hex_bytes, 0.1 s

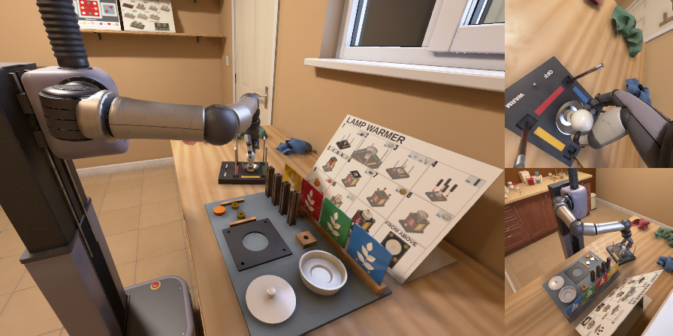R 2 369 810, 6 92 -39, 13 38 92, 40, tips 12 13 105, 20 65 106, 5 65 105, -8 34 55. Base. Camera 458, 1 47 88, 100 -2 0

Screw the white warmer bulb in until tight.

8008008007B770A5A6810800800800800800800800800800800800800800800800
